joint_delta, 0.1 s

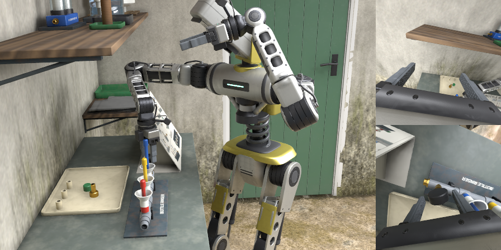R joints 94 69 -111 129 -100 76 -107, 326 -260 913, 0 0 -100, 21 98 0, 66. L joints 89 31 -29 116 -109 85 29, 431 59 1381, 68 -68 -28, -71 -70 -5, 110. Torso joints 439. Base. Camera 1276 879 1529, -68 -66 -32, -69 73 -3

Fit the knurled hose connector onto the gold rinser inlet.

R500500500500500500500460 B500500500
